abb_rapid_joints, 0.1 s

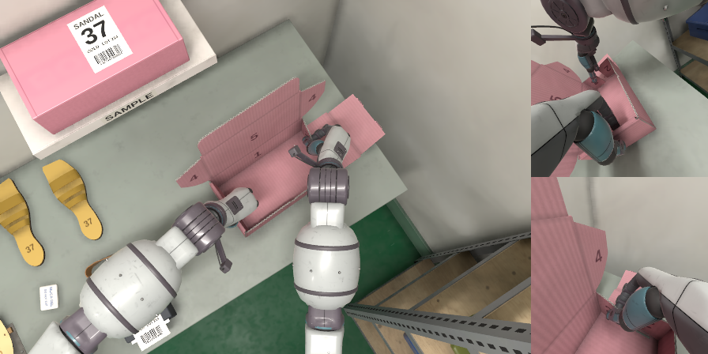R joints 22 19 29 85 0 -66 55, 663 -672 58, 42 16 -89, 27 -96 -5, 0, tips 38 52 153, 30 67 149, 8 44 90. L joints 71 -11 -92 61 57 -50 -5, 607 -401 57, 18 16 -97, -19 97 13, 0, tips 19 -44 151, 24 -71 153, 9 -56 80. Torso joints 569. Base. Camera 392 -375 1245, 21 -12 -97, -49 -87 0
T_ROB_R: MoveAbsJ [21.6,18.6,28.6,85.1,0.3,-65.9,54.8], vmax, fine, tool0;
T_ROB_R: g_MoveTo 0.0;
T_ROB_R: Set_thumb [38.0,51.6,152.8];
T_ROB_R: Set_index [30.4,66.6,149.1];
T_ROB_R: Set_middle [8.5,44.4,90.2];
T_ROB_L: MoveAbsJ [70.9,-10.7,-92.2,61.3,57.0,-50.2,-4.9], vmax, fine, tool0;
T_ROB_L: g_MoveTo 0.0;
T_ROB_L: Set_thumb [18.9,-44.0,151.4];
T_ROB_L: Set_index [24.5,-71.2,152.7];
T_ROB_L: Set_middle [8.6,-55.8,79.9];
Set_torso [568.9];
Set_base [0.0,0.0,0.0];

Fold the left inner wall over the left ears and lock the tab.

T_ROB_R: MoveAbsJ [21.6,18.4,28.8,84.5,0.6,-65.4,54.9], vmax, fine, tool0;
T_ROB_R: Set_thumb [34.0,75.6,142.7];
T_ROB_R: Set_index [30.0,51.6,141.7];
T_ROB_R: Set_middle [8.4,44.6,91.1];
T_ROB_L: MoveAbsJ [70.8,-10.8,-92.1,61.1,57.0,-49.7,-5.4], vmax, fine, tool0;
T_ROB_L: Set_thumb [28.3,-75.4,137.9];
T_ROB_L: Set_index [30.0,-43.7,139.9];
T_ROB_L: Set_middle [8.6,-55.7,78.9];
Set_base [0.1,0.0,0.0];
